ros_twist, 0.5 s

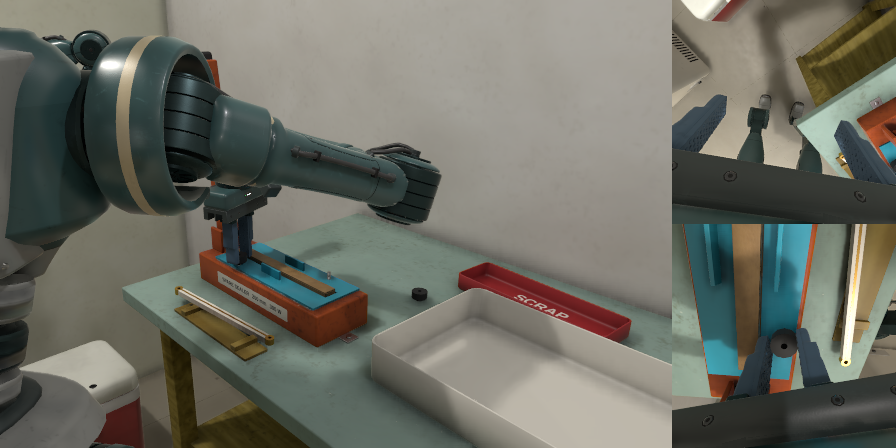R 353 -192 80, 0 0 -100, -94 35 0, 26. L 473 87 192, 0 0 -100, 0 -100 0, 110. Base. Camera -517 -463 462, 93 11 -34, 12 -99 0

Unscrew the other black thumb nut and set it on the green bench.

right_twist: {linear: {x: 0.000, y: 0.000, z: 0.000}, angular: {x: 0.00, y: 0.00, z: 0.88}}
right_gripper: {position: 0.011}
left_twist: {linear: {x: 0.000, y: 0.000, z: 0.000}, angular: {x: 0.00, y: 0.00, z: 0.00}}
left_gripper: {position: 0.110}
cmd_vel: {linear: {x: 0.000, y: 0.000}, angular: {z: 0.000}}
